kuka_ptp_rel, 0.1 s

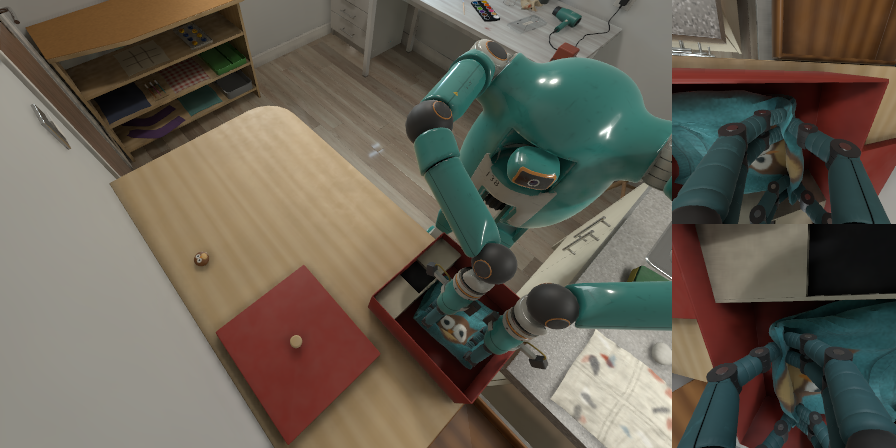R joints 107 21 -92 68 -92 73 77, 561 44 69, 30 -5 -95, -94 11 -31, 2, tips 0 -12 145, 12 7 146, -12 7 146. L joints 109 54 -106 93 -86 56 53, 561 154 68, 30 -4 -95, 95 -13 30, 0, tips 0 12 145, 12 -4 146, -12 -5 146. Torso joints 485. Base. Camera 836 -12 799, -37 -32 -87, -68 74 1

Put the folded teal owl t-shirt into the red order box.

R: PTP_REL {A1 -0.25, A2 -0.41, A3 -0.06, A4 -0.90, A5 -0.04, A6 -0.18, A7 -0.49}
R: GRIP(0.0)
L: PTP_REL {A1 -0.09, A2 -0.01, A3 -0.29, A4 0.46, A5 -1.42, A6 -0.90, A7 1.11}
